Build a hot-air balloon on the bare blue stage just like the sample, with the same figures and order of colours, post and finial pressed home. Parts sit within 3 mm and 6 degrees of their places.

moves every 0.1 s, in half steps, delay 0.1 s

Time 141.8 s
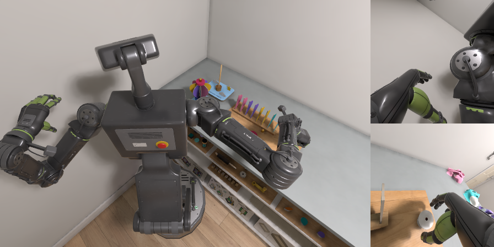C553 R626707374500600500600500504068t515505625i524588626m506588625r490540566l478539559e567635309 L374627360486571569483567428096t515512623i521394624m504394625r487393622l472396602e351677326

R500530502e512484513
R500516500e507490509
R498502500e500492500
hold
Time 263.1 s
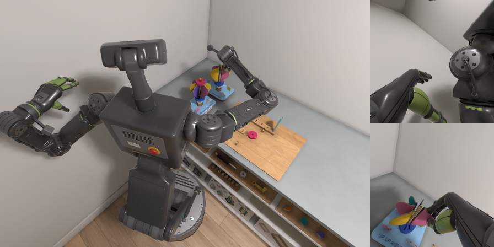C553 R554675481496599516564490577000t515539624i524554625m506553625r490541562l479539557e579649390 L379627384509571570460567438096t515512623i521394624m504394625r487393622l472396602e347677358

R502504498
R502504498
hold
hold
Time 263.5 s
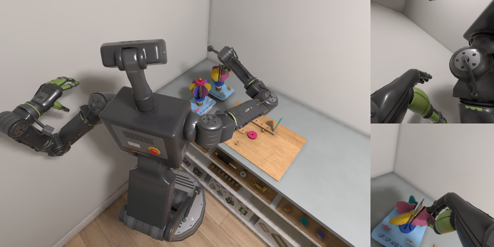C553 R554676481496599516564490577000t515539624i524554625m506553625r490541562l479539557e579649390 L379627384509571570460567438096t515512623i521394624m504394625r487393622l472396602e347677358

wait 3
R502508500
R502516502
R505514503500492500500
R505506505500482500500
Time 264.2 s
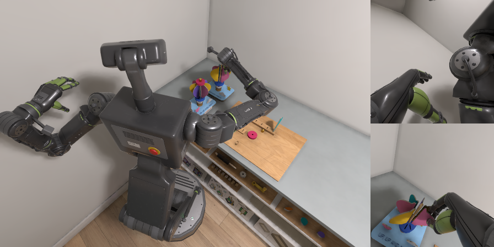C553 R554678481496599516564490577000t515539624i524554625m506553625r490541562l479539557e579650390 L379627384509571570460567438096t515512623i521394624m504394625r487393622l472396602e347677358

R507500507500472500500
R509498509500466500500
R510500511500466500500
R508500511502466500500
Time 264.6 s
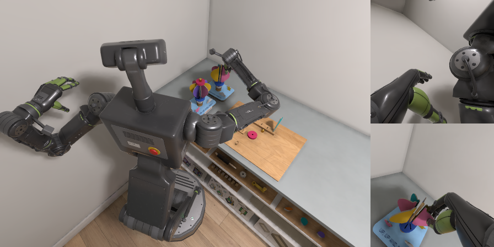C553 R555678482493599514548491587000t515539624i524555625m506553625r490541562l479539557e580651387 L379627384509571570460567438096t515512623i521394624m504394625r487393622l472396602e347677358

R506498511500464500500
R506498513500464500500
R504498514502466500500
R504500512502466500500
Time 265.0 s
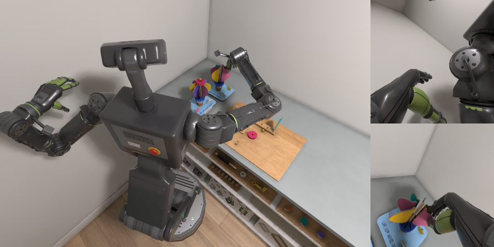C553 R556678485490599512524491597000t515539624i524555625m506553625r490541562l479539557e581651386 L379627384509571570460567438096t515512623i521394624m504394625r487393622l472396602e347677358

R502498512500466500500e497492508
R502498512500466500500
R502498512500470500500
R501500508500478500500
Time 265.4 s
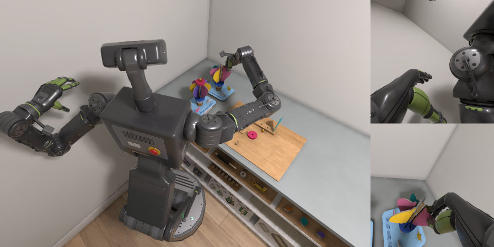C553 R556678488487599509498491600000t515539624i524555625m506553625r490541562l479539557e581650387 L379627384509571570460567438096t515512623i521394624m504394625r487393622l472396602e347677358

R501498504502488500500
hold
hold
Rt499502500m500499500
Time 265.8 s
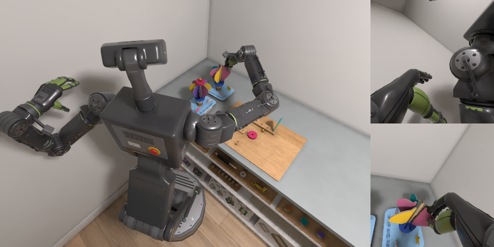C553 R556678489486599508488490599000t515539624i524555625m506553625r490541562l479539557e580650389 L379627384509571570460567438096t515512623i521394624m504394625r487393622l472396602e346677358

R500500500t500501500i500499500
Rt500499500i500501500m500501500
Rt500497500i500504500m500503500
Rt500496500i500504500m500504500
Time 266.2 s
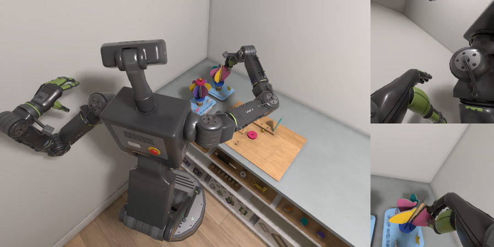C553 R556678489486599508488490599002t515537624i524555626m506554625r490541562l479539557e580650389 L379627384509571570460567438096t515512623i521394624m504394625r487393622l472396602e346677358

Rt500497500i500504500m500505500
Rr500500502l500500501
Rl500500502
Rr500500502
Rr500500502
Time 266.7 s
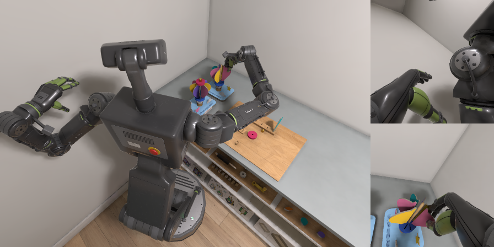C553 R556679489486599508488490599010t515534624i524560625m506559625r490541564l479539558e580650389 L379627384509571570460567438096t515512623i521394624m504394625r487393622l472396602e346677358

Rl500500501
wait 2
R503472495
R511446490498498500500
R523436475498494500500
